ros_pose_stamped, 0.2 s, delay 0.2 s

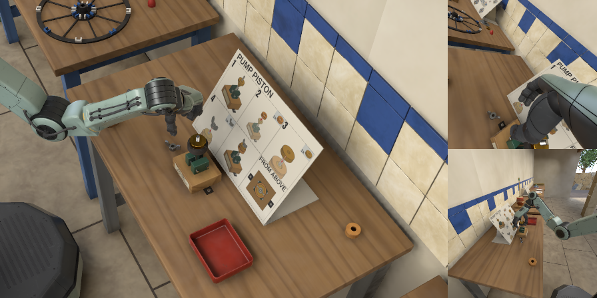R 600 -331 164, 0 -1 -100, 87 49 0, 57, tips 19 18 148, 30 94 150, 8 94 150, -13 49 80. Base. Camera 34 -1309 1469, 37 50 -78, 84 -54 5
pose: {position: {x: 0.6003, y: -0.3307, z: 0.1641}, orientation: {x: 0.506, y: 0.863, z: -0.002, w: 0.001}}
gripper: {position: 0.0567}
thumb: {thumb_x: 0.0193, thumb_y: 0.0178, thumb_z: 0.1482}
index: {index_x: 0.0304, index_y: 0.0936, index_z: 0.1495}
middle: {middle_x: 0.0083, middle_y: 0.0937, middle_z: 0.1496}
ring: {ring_x: -0.0135, ring_y: 0.0488, ring_z: 0.0796}
base: {forward: 0.0000, left: 0.0000, turn_left: 0.000}

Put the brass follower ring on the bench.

pose: {position: {x: 0.6070, y: -0.3910, z: 0.2012}, orientation: {x: 0.506, y: 0.863, z: -0.003, w: -0.001}}
gripper: {position: 0.0569}
thumb: {thumb_x: 0.0193, thumb_y: 0.0174, thumb_z: 0.1482}
index: {index_x: 0.0304, index_y: 0.0937, index_z: 0.1495}
middle: {middle_x: 0.0083, middle_y: 0.0939, middle_z: 0.1496}
ring: {ring_x: -0.0135, ring_y: 0.0488, ring_z: 0.0798}
base: {forward: 0.0001, left: 0.0000, turn_left: 0.000}
